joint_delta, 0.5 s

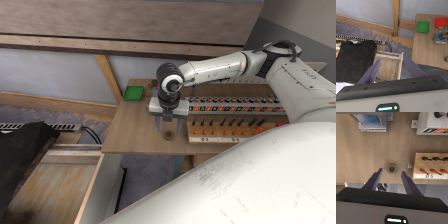R joints 88 44 -93 122 -94 87 113, 368 -152 62, 0 0 -100, -57 -82 0, 69. L joints 105 71 -66 118 -86 98 38, 450 310 324, 49 -9 -87, -17 -99 1, 85. Torso joints 345. Base. Head -26 50. Camera 139 -34 489, 57 -29 -77, -45 -90 0

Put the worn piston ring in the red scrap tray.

R478499486495472483498500 B500500500
